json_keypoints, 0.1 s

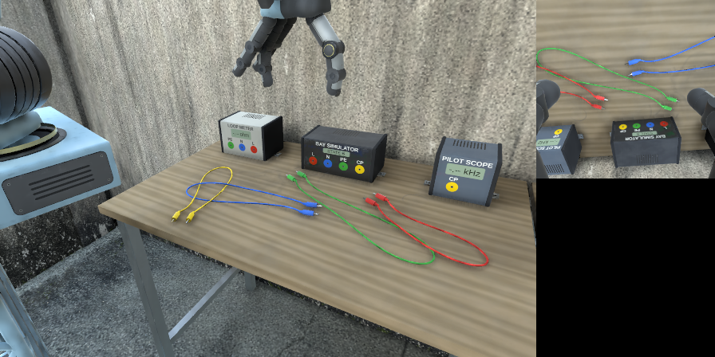R 497 -227 359, 0 0 -100, -11 99 0, 126, tips 0 -77 176, 30 125 157, 0 73 178, -30 125 157. Camera 15 -661 489, 60 66 -46, 72 -69 -5
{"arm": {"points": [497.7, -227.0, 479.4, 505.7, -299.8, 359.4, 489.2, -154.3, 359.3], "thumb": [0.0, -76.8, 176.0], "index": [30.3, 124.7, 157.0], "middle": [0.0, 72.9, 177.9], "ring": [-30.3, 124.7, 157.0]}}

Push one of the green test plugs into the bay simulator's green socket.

{"arm": {"points": [509.9, -215.5, 459.3, 521.9, -279.1, 338.7, 496.9, -150.1, 339.8], "thumb": [0.0, -70.8, 176.0], "index": [30.3, 124.9, 156.9], "middle": [0.0, 61.9, 177.9], "ring": [-30.3, 124.9, 156.9]}}
